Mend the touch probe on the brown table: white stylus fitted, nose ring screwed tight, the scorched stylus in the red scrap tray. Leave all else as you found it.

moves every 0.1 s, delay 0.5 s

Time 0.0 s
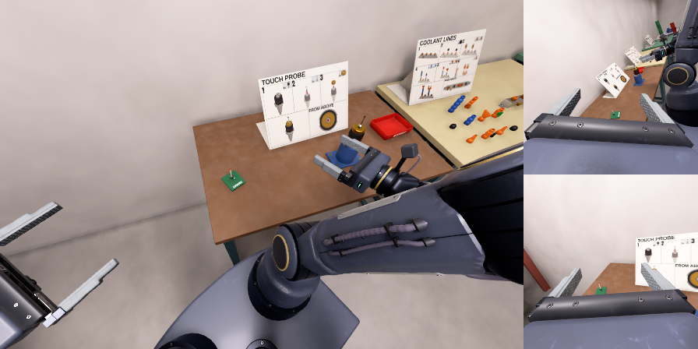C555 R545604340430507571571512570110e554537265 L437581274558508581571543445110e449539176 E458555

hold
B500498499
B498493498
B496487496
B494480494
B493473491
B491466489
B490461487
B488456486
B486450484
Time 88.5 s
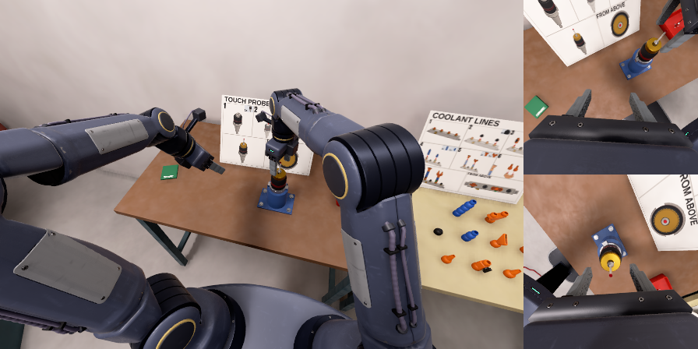C551 R517632364500600501559499581069e536553291 L465624356535587536571500430070e433537267 E510550

R545476517518500501500
R542477516517500500500
R534481513514500500500
R520488507509500500500
R510494503505500500500
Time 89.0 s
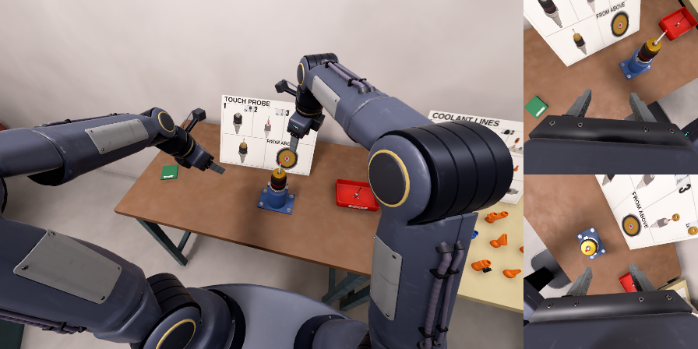C551 R533611371498598522555483581069e546545283 L465624356535587536571500430070e433537267 E510550

hold
R501499499
hold
hold
hold
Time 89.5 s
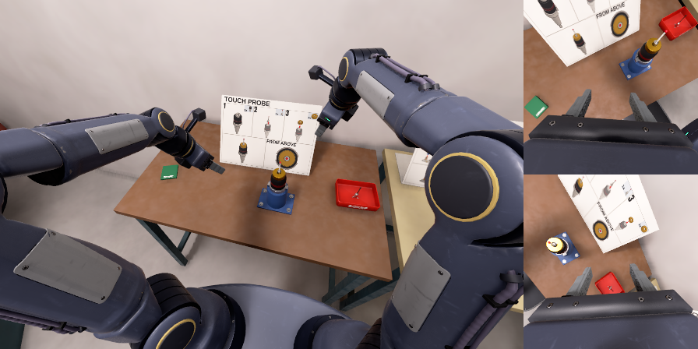C551 R549602378497589545556464575069e556540275 L465624356535587536571500430070e432537267 E510550

hold
hold
hold
hold
hold
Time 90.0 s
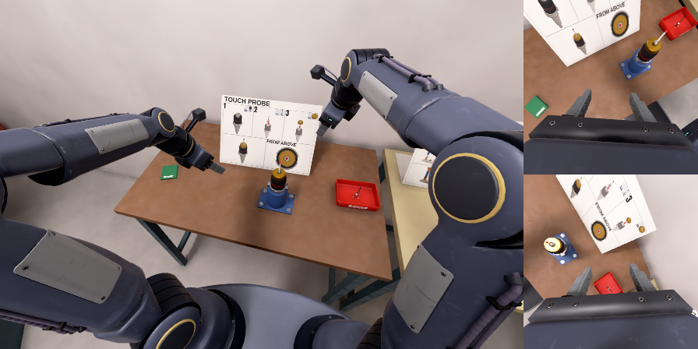C551 R550602379497589546556463575069e557539274 L465624356535587536571500430070e433537267 E510550

hold
hold
hold
hold
hold
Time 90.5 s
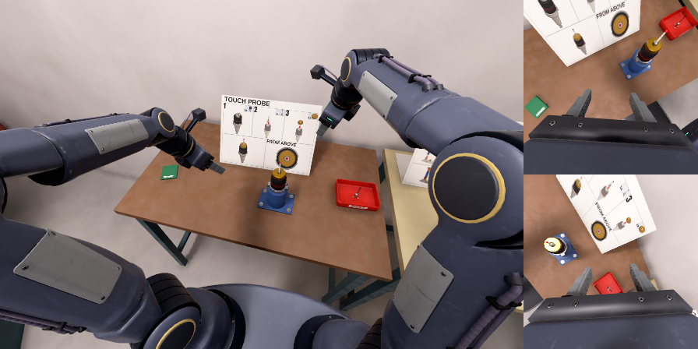C551 R550602379497589545556463575069e557539274 L465624356535587536571500430070e432537267 E510550

done
